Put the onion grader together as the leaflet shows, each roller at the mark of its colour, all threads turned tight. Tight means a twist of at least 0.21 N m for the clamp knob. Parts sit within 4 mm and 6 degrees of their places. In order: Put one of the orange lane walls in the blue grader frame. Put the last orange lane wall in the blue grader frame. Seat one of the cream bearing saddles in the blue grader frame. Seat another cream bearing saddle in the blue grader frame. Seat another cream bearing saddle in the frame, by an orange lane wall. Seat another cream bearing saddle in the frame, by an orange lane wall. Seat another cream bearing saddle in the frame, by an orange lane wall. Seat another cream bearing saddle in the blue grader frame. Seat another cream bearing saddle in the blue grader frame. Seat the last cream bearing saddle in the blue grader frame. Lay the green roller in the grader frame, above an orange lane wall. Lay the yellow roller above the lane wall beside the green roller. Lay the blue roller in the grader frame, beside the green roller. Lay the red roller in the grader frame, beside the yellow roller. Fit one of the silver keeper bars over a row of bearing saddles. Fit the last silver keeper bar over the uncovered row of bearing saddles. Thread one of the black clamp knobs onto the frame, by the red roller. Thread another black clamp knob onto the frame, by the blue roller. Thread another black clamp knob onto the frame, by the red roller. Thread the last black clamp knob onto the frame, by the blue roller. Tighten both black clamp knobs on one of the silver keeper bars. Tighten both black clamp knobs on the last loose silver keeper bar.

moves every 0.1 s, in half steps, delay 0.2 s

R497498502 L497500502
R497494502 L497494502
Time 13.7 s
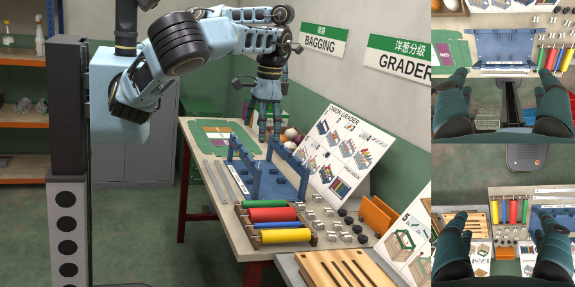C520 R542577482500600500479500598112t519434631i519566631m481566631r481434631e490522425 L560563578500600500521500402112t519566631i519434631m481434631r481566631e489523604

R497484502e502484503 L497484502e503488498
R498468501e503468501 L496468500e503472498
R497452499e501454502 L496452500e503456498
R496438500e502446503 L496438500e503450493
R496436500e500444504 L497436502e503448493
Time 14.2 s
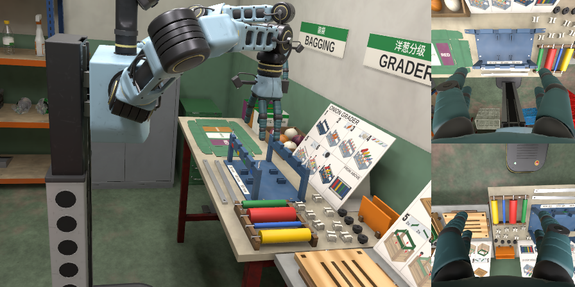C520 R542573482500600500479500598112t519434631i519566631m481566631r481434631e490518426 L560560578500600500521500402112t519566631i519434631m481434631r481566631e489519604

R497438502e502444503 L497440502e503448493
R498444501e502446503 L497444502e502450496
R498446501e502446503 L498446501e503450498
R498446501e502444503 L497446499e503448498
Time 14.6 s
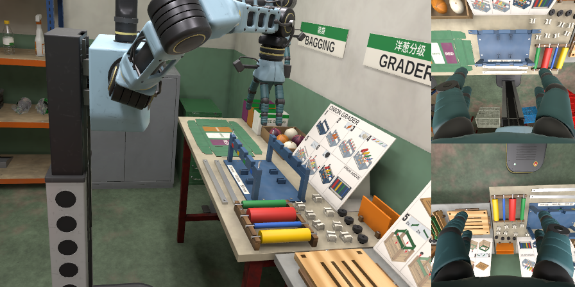C520 R542562482500600500479500598112t519434631i519566631m481566631r481434631e490509426 L560549578500600500521500402112t519566631i519434631m481434631r481566631e489510603

R497444502e504444502 L496444500e503446498
R497442502e504444502 L496444500e502446499
R497444502e504444502 L497444502e502446499
R498448501e504444502 L497448502e503448501
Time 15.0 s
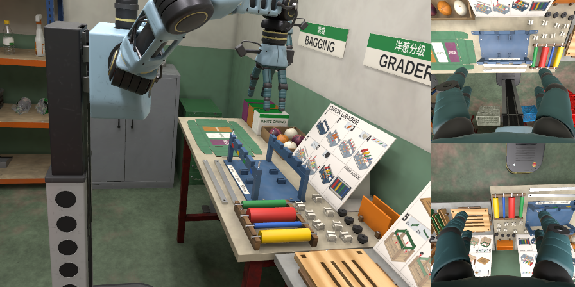C520 R542553482500600500479500598112t519434631i519566631m481566631r481434631e490500426 L560540578500600500521500402112t519566631i519434631m481434631r481566631e489501603

R498458501e503446501 L497458502e502450503
R498472501e503464501 L497472502e502466503
R496486500
hold
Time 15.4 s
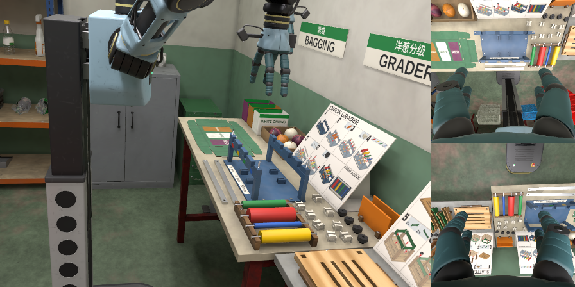C520 R542546482500600500479500598112t519434631i519566631m481566631r481434631e490492426 L560533578500600500521500402112t519566631i519434631m481434631r481566631e489492604

hold
L487490499
L476482496
L458484494
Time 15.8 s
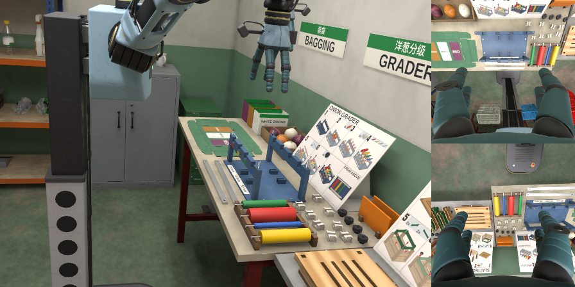C520 R542545482500600500479500598112t519434631i519566631m481566631r481434631e490491425 L560532578500600500521500402112t519566631i519434631m481434631r481566631e489492604

L445492492
L448504493
L459512495
L476512496
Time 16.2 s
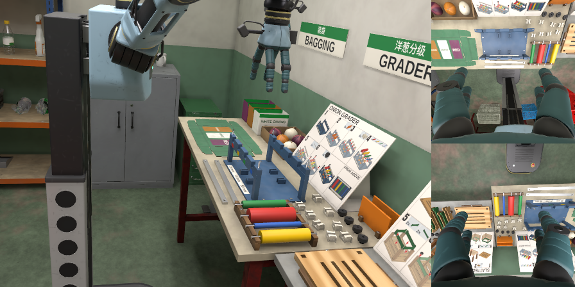C520 R542545482500600500479500598112t519434631i519566631m481566631r481434631e490491425 L554530577500600500521500402112t519566631i519434631m481434631r481566631e484488609

L487508499
hold
hold
hold
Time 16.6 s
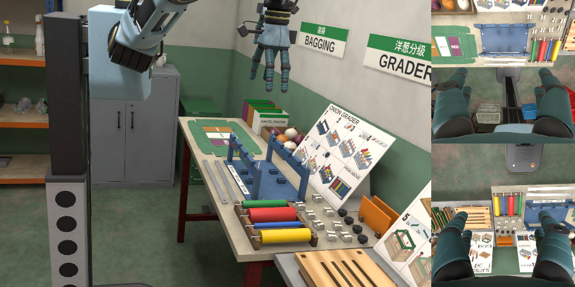C520 R542545482500600500479500598112t519434631i519566631m481566631r481434631e490491425 L550532576500600500521500402112t519566631i519434631m481434631r481566631e483488611

hold
R497498502
L495498503
L495498503
hold
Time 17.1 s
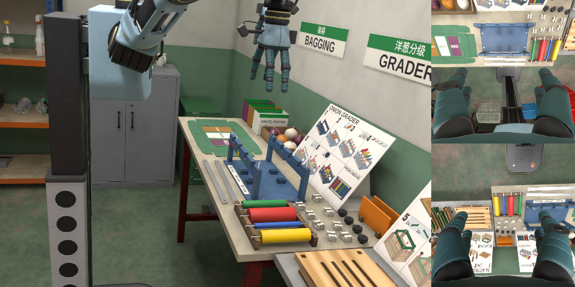C520 R542545482500600500479500598112t519434631i519566631m481566631r481434631e490491425 L550532576500600500521500402112t519566631i519434631m481434631r481566631e483488611

hold
hold
B504500500
B511500500
B519500500
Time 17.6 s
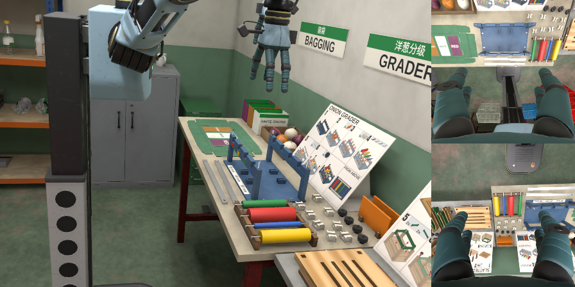C520 R542545482500600500479500598112t519434631i519566631m481566631r481434631e491491426 L550532576500600500521500402112t519566631i519434631m481434631r481566631e483487611

B527501500
B535501500
B541501500
L499500503 B545500500
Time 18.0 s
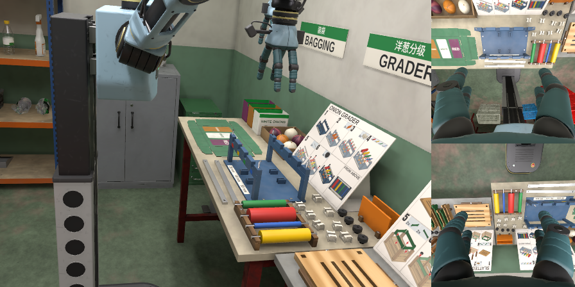C520 R550545484500600500479500598112t519434631i519566631m481566631r481434631e502491428 L559532578500600500521500402112t519566631i519434631m481434631r481566631e494488614

B549500499
B552501499
B553501500
B552501500
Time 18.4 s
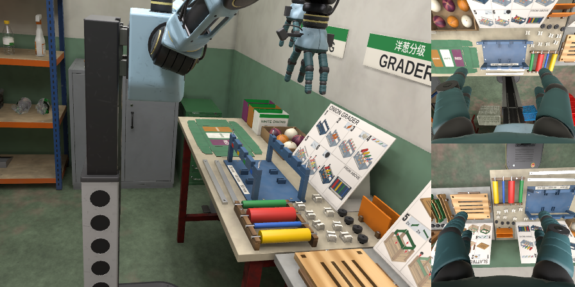C520 R571545489500600500479500598112t519434631i519566631m481566631r481434631e522491433 L579532582500600500520500402112t519566631i519434631m481434631r481566631e515487618

B551501500
B548501500
B544500500
B538500500
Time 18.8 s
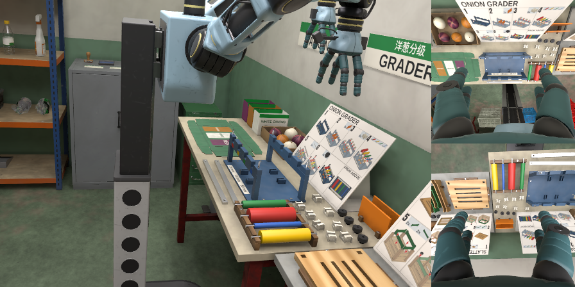C520 R593545494500600500479500598112t519434631i519566631m481566631r481434631e543491437 L601532588500600500520500402112t519566631i519434631m481434631r481566631e536487624

B532500500
B525501500
B517500500
B508500500
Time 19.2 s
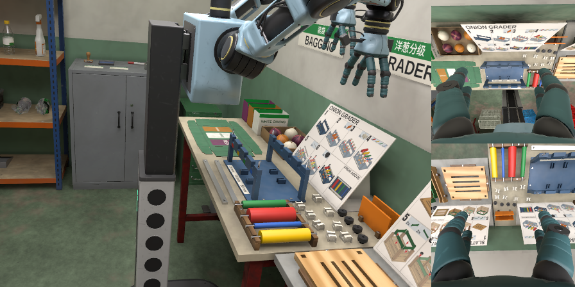C520 R610545497500600500479500598112t519434631i519566631m481566631r481434631e557491440 L618532591500600500520500402112t519566631i519434631m481434631r481566631e550487627

hold
hold
hold
hold
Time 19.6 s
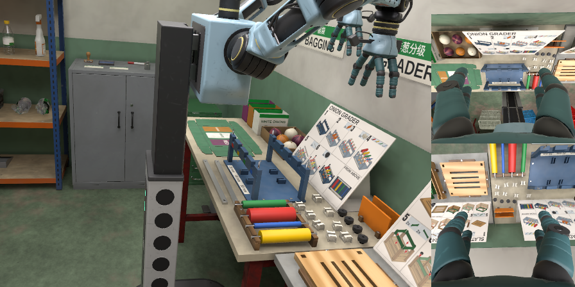C520 R611545498500600500479500598112t519434631i519566631m481566631r481434631e559491441 L619532591500600500520500402112t519566631i519434631m481434631r481566631e552487627

hold
hold
hold
hold
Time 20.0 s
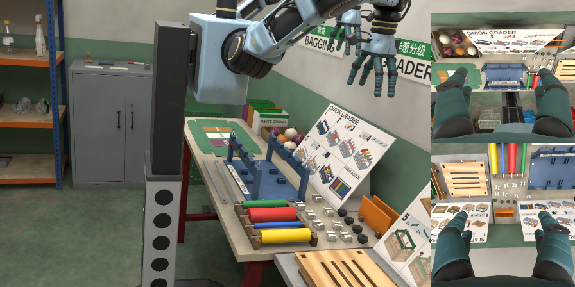C520 R611545498500600500479500598112t519434631i519566631m481566631r481434631e560491441 L620532592500600500521500402112t519566631i519434631m481434631r481566631e552487627

Rt500501500i500499500m500499500r500501500 L492496503
Rt500512500i500488500m500488500r500512500 L484490512497492499500
L473484529496482500500
Rt500511500i500489500m500489500r500511500 L448490557489464502500
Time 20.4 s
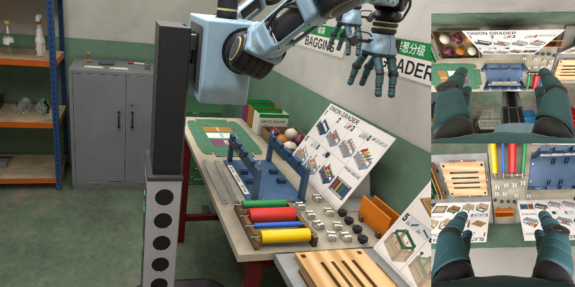C520 R611545498500600500479500598112t519435631i519565631m481565631r481435631e560491441 L619532592500600500521500402112t519566631i519434631m481434631r481566631e552487628

Rt500511499i500490499m500490499r500510499 L421504581485448502500
Rt500511500i500490500m500490500r500510500 L399524602481434503500
Rt500511500i500489500m500489500r500511500 L385540614478426507500
Rt500512500i500489500m500489500r500511500 L382554616476424511500e385578633
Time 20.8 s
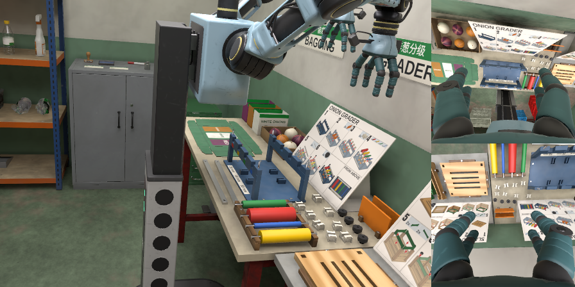C520 R612545498500600500479500598083t519451631i519551631m481551631r481449631e560491441 L611531601500600494541495409112t519566631i519434631m481434631r481566631e540487642

Rt500512500i500489500m500489500r500511500 L383564615476424515500e383602622
Rt500512500i500489500m500489500r500511500 L387570613477424517500e385626606
Rt500512500i500489500m500489500r500511500 L388574611479426518500e381636585
Rt500512500i500488500m500488500r500512500 L388578607478428521500e383646563
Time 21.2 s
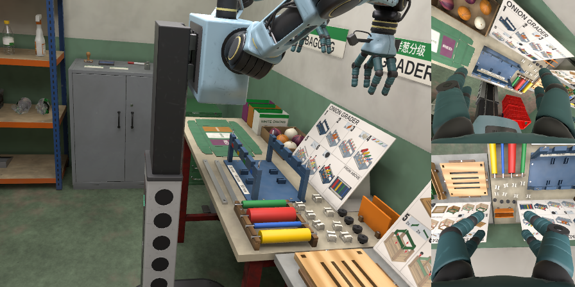C520 R611545498500600500479500598056t519465631i519538631m481538631r481462631e560491441 L593539620501598481576487436112t519566631i519434631m481434631r481566631e520501663

Rt500512500i500488500m500488500r500512500 L390584606479430523500e385650540
Rt500506500i500487500m500487500r500513500 L397588599480434525500
Rt500505500i500494500m500494500r500506500 L408590590483442522500
Ri500494500m500494500r500506500 L429584567489456519500
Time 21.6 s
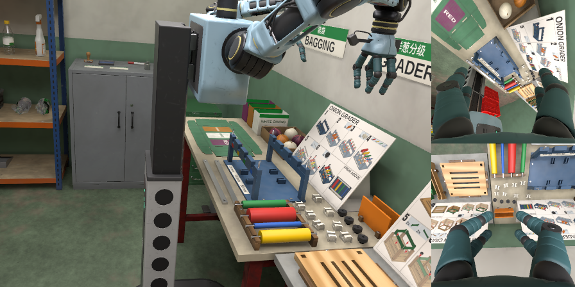C520 R611545498500600500479500598029t519480631i519525632m481525632r481475632e560491441 L575552638501595468596490473112t519566631i519434631m481434631r481566631e501526671

Rt500505499i500494498m500494498r500506498 L451570546493470514500
Rt500501499i500498499m500498499r500502499 L472546523
Rt500499500i500499500m500499500r500501500
L494508502
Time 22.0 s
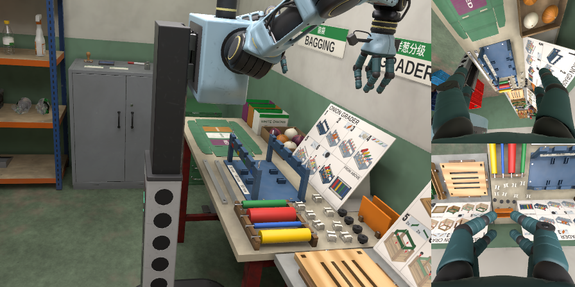C520 R611545498500600500479500598017t519484631i519517631m481517631r481483631e560491441 L564565649501592461600498498112t519566631i519434631m481434631r481566631e491539670

L497502499501500502500
L497500499
hold
hold
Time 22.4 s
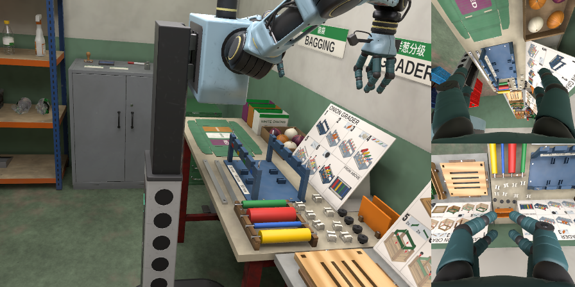C520 R611545498500600500479500598018t519483631i519517631m481517631r481483631e560491441 L563567649500592461600500500112t519566631i519434631m481434631r481566631e490540670

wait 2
R496498498 L500498496
R495498496
hold
R498500497
hold
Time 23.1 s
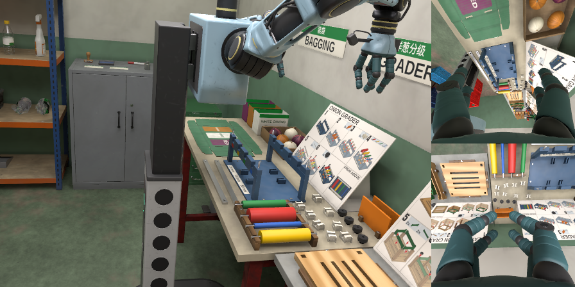C520 R611545498500600500480500598018t519483631i519517631m481517631r481483631e560491441 L563567649500592461600500500112t519566631i519434631m481434631r481566631e490539670

hold
R500500496500502500500
R505498482502510499500
R517498456504524495500
R530502421507542493500
R541512386509562492500
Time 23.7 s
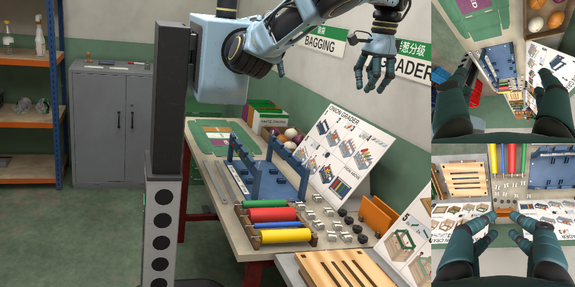C520 R612545496501600501485499599018t519483631i519517631m481517631r481483631e559492440 L564567649500592461600500500112t519566631i519434631m481434631r481566631e490539670

R544530358513580494500
R543556340516594499500
R535590340520602506500e465626434
R526630358521604515500
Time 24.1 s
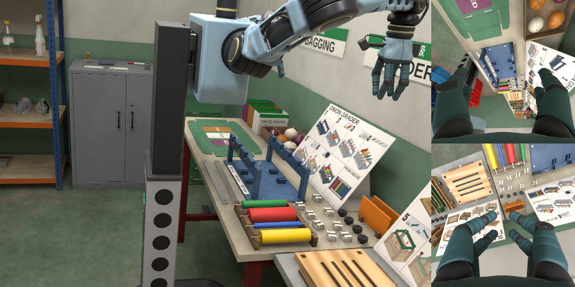C520 R618547479505600506518493598018t519483631i519517631m481517631r481483631e553505429 L563567649500592461600500500112t519566631i519434631m481434631r481566631e490540670

R517668397518600524500e496668467
R512696452514592534500e520676494
R515708512509580537500e540672522
R523702573501566535500e567666552
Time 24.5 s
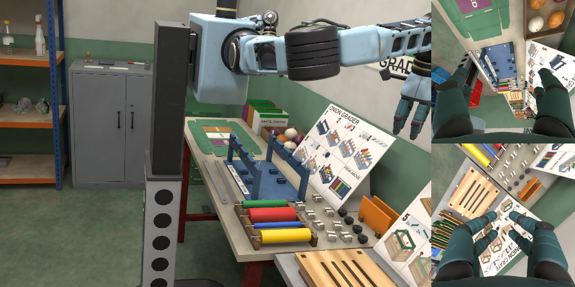C520 R623569456502599517569486571018t519483631i519517631m481517631r481483631e551531422 L563567649500592461600500500112t519566631i519434631m481434631r481566631e490539670

R539680625492554529500e587648580
R552648659485544517500e600620600
R560610675477534505500e603586612
R560576675475524495500e598558616
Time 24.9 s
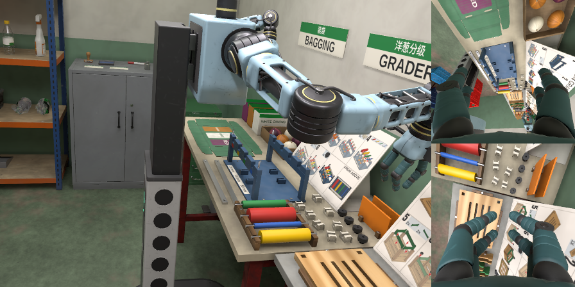C520 R627601467490597520592502539018t519483631i519517631m481517631r481483631e563557433 L564567649500592461600500500112t519566631i519434631m481434631r481566631e490539670

R553544661474516486500e586532609
R545522637477510482500e570516595
R534508606481506481500e554504577
R522500571487504487500e537498555
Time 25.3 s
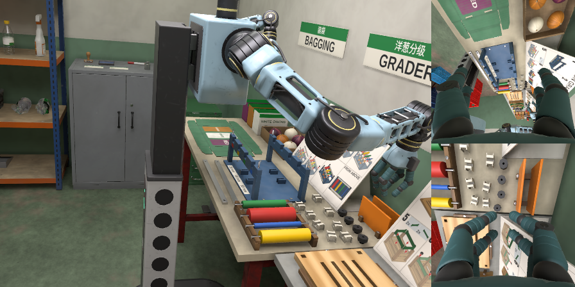C520 R637614494492599508597506525018t519483631i519517631m481517631r481483631e578564450 L564567649500592461600500500112t519566631i519434631m481434631r481566631e490540670

R510498538
R504498514497502495500
hold
hold
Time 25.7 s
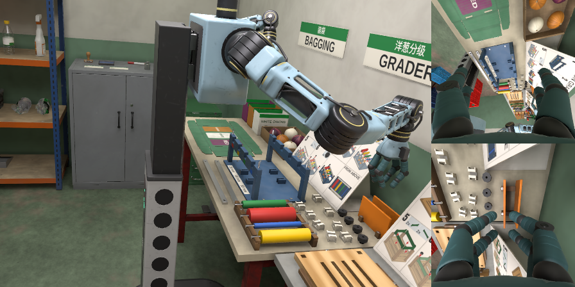C520 R641615506499600500597501523018t519483631i519517631m481517631r481483631e583564457 L564567649500592461600500500112t519566631i519434631m481434631r481566631e490540670

hold
R497520499
R497544499
R497568499502498499500
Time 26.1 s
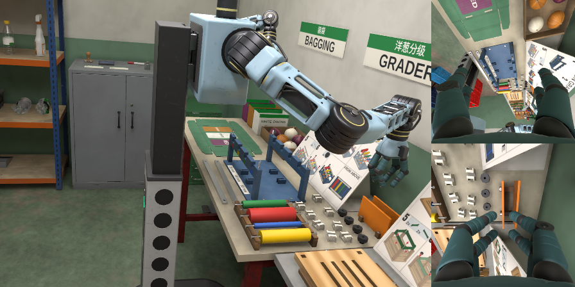C520 R642615506500600500597500522018t519483631i519517631m481517631r481483631e583564457 L563567649500592461600500500112t519566631i519434631m481434631r481566631e490540670

R496578498
R496574498
R496558498
R497536499
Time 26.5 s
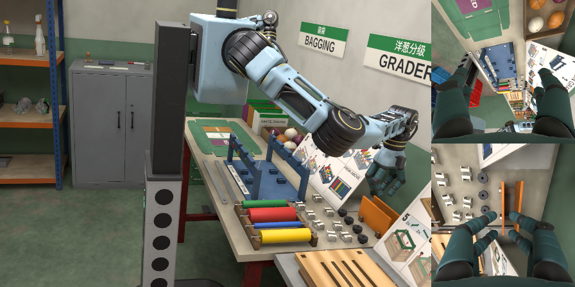C520 R642626506500600500597500523018t519483631i519517631m481517631r481483631e581568459 L564567649500592461600500500112t519566631i519434631m481434631r481566631e490540670

hold
hold
hold
hold
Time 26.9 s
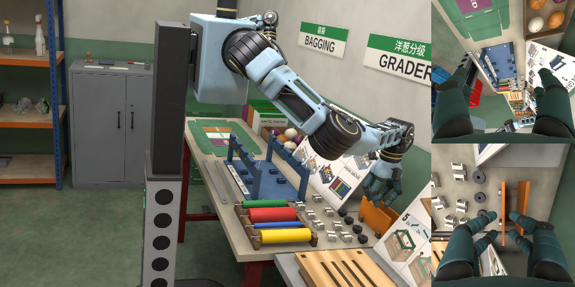C520 R641632506500600500597500523018t519483631i519517631m481517631r481483631e581569459 L564567649500592461600500500112t519566631i519434631m481434631r481566631e490540670

R498500497500502500500
hold
hold
hold
hold
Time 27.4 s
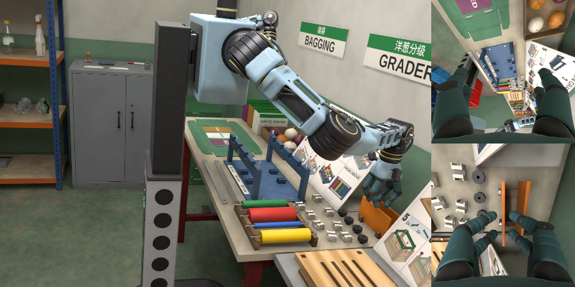C520 R641632506500600500597500522018t519483631i519517631m481517631r481483631e581569459 L564567649500592461600500500112t519566631i519434631m481434631r481566631e490540670

R499516498
R499532498
R497542499
R497542499
R497530499
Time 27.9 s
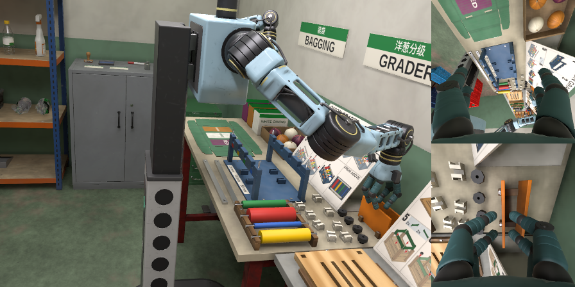C520 R641635506500600500597500522018t519483631i519517631m481517631r481483631e580571461 L563567649500592461600500500112t519566631i519434631m481434631r481566631e490540670

hold
hold
hold
hold
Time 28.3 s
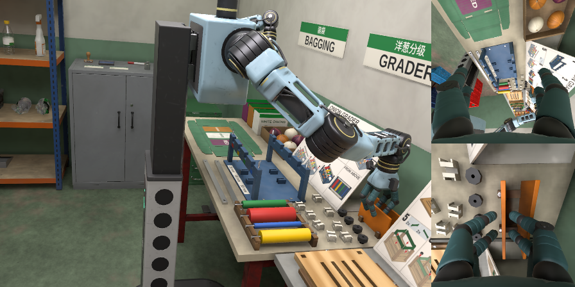C520 R641640506500600500597500522018t519483631i519517631m481517631r481483631e580572462 L563567649500592461600500500112t519566631i519434631m481434631r481566631e490540670

R499498498t500505500i500495500m500495500r500505500
hold
Rt500505500i500494500m500494500r500506500
Rt500505500i500494500m500494500r500506500
Rt500505500i500494500m500494500r500506500
